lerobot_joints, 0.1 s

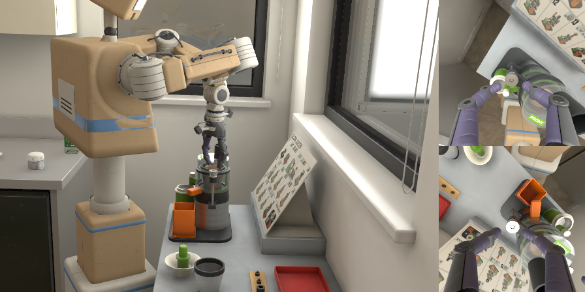R joints 103 -1 -112 95 -68 11 85, 350 -64 1039, 0 -1 -100, -18 98 0, 36, tips 0 -27 146, 0 26 147. L joints 103 0 -121 72 -64 21 -96, 443 109 1038, 0 0 -100, 17 -99 0, 36, tips 0 27 146, 0 -26 146. Torso joints 647. Base. Camera -460 -1454 1525, 49 83 -26, 86 -50 4
{"right_j1.pos": 102.9, "right_j2.pos": -0.8, "right_j3.pos": -111.5, "right_j4.pos": 95.0, "right_j5.pos": -67.6, "right_j6.pos": 10.7, "right_j7.pos": 85.4, "right_grip.pos": 29, "right_thumb_x.pos": 0.0, "right_thumb_y.pos": -27.1, "right_thumb_z.pos": 145.8, "right_index_x.pos": 0.0, "right_index_y.pos": 25.9, "right_index_z.pos": 146.5, "left_j1.pos": 103.3, "left_j2.pos": -0.1, "left_j3.pos": -121.1, "left_j4.pos": 72.4, "left_j5.pos": -63.8, "left_j6.pos": 21.4, "left_j7.pos": -96.2, "left_grip.pos": 29, "left_thumb_x.pos": 0.0, "left_thumb_y.pos": 26.7, "left_thumb_z.pos": 146.3, "left_index_x.pos": 0.0, "left_index_y.pos": -26.2, "left_index_z.pos": 146.2, "t1.pos": 646.8, "forward.pos": 0.0, "left.pos": 0.0, "turn_left.pos": 0.0}

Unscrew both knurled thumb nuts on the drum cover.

{"right_j1.pos": 102.7, "right_j2.pos": -0.9, "right_j3.pos": -111.7, "right_j4.pos": 94.9, "right_j5.pos": -67.5, "right_j6.pos": 10.4, "right_j7.pos": 85.4, "right_grip.pos": 29, "right_thumb_x.pos": 0.0, "right_thumb_y.pos": -27.4, "right_thumb_z.pos": 145.9, "right_index_x.pos": 0.0, "right_index_y.pos": 26.4, "right_index_z.pos": 146.3, "left_j1.pos": 102.9, "left_j2.pos": -0.2, "left_j3.pos": -121.3, "left_j4.pos": 72.1, "left_j5.pos": -63.6, "left_j6.pos": 21.3, "left_j7.pos": -96.4, "left_grip.pos": 29, "left_thumb_x.pos": 0.0, "left_thumb_y.pos": 26.9, "left_thumb_z.pos": 146.3, "left_index_x.pos": 0.0, "left_index_y.pos": -26.8, "left_index_z.pos": 146.4, "t1.pos": 646.8, "forward.pos": 0.1, "left.pos": 0.0, "turn_left.pos": 0.0}
